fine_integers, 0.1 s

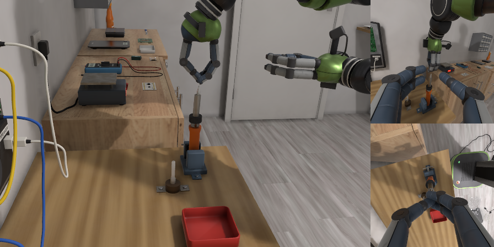R 512 -70 245, -2 1 -100, -100 -1 2, 0, tips 0 -2 142, 12 -3 142, -12 2 144. L 355 -6 308, 93 -37 1, -37 -93 -1, 26, tips 0 22 145, 12 -21 146, -12 -21 146. Camera 543 773 491, 0 -92 -40, -100 -1 4
51200,-7024,24529,22309,-22065,-342,0,0,-200,14195,1152,-296,14221,-1151,229,14362,35458,-581,30770,20058,-3942,20211,2569,0,2206,14521,1151,-2074,14613,-1151,-2074,14613

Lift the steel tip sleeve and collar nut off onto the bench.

51133,-7104,25201,22290,-22051,-368,0,0,848,13648,1151,-796,14020,-1152,-617,14017,35468,-581,30762,20059,-3946,20208,2567,0,2229,14528,1151,-2102,14622,-1151,-2103,14622
